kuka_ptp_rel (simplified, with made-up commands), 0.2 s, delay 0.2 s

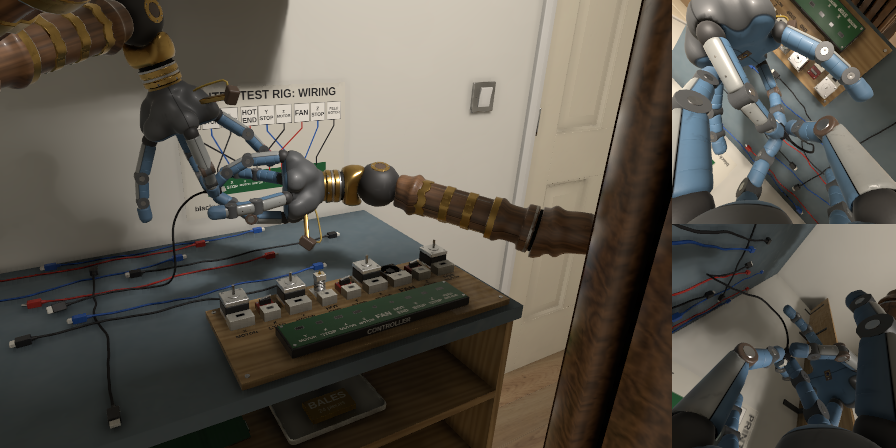R joints 53 17 -88 98 95 -34 -75, 628 185 193, 33 94 0, 0 0 100, 5, tips 0 -12 178, 116 0 177, 0 13 179, -117 0 176. L joints 59 64 -86 110 78 -89 48, 630 206 203, -1 -30 -95, -100 1 0, 14, tips 0 16 178, 116 0 177, 0 -18 178, -116 0 177. Torso joints 484. Base. Camera -176 386 451, 82 -44 -37, -47 -88 1

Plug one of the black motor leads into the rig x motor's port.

R: PTP_REL {A1 0.00, A2 -0.05, A3 0.07, A4 -0.14, A5 0.17, A6 -0.09, A7 -0.23}
R: GRIP(0.0)
L: PTP_REL {A1 3.60, A2 -7.44, A3 2.74, A4 -6.70, A5 9.92, A6 0.94, A7 -11.91}
L: GRIP(20.6)
L: SET_thumb({thumb_x 0.0, thumb_y 1.2, thumb_z 0.0})
L: SET_index({index_x 15.7, index_y 0.0, index_z -8.1})
L: SET_ring({ring_x -15.5, ring_y 0.0, ring_z -8.0})
